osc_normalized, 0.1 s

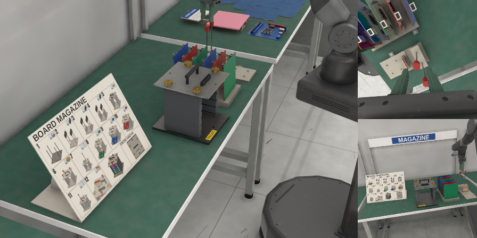R 631 99 1055, 0 0 -100, 100 -10 0, 35. Base. Camera -606 1736 1906, 54 -63 -55, -76 -65 0

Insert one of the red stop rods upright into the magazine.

[0.000, 0.006, -0.048, 0.000, 0.000, 0.000, 0.36, 0.000, 0.000, 0.000]
